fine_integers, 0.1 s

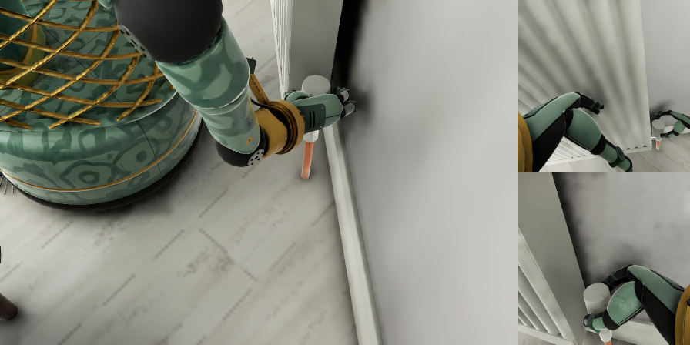R 387 -147 238, 6 79 -61, 100 -9 -1, 50, tips 13 8 104, 18 71 106, 3 71 105. L 289 -15 483, 11 -36 -93, -93 -36 3, 81, tips 13 10 103, 18 -89 104, 3 -89 105. Camera 289 -577 766, 1 50 -86, 100 -6 -2
38651,-14683,23803,-17583,-16095,-8568,5001,1281,822,10436,1763,7077,10561,336,7090,10506,28937,-1462,48260,23683,-16183,4440,8060,1271,1028,10333,1783,-8898,10428,342,-8947,10526

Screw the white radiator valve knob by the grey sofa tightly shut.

38622,-14664,23788,-17590,-16075,-8580,2801,1283,2048,10437,1762,5958,10561,336,5865,10507,28941,-1461,48225,23683,-16187,4433,8060,1271,1028,10333,1783,-8898,10428,342,-8947,10526
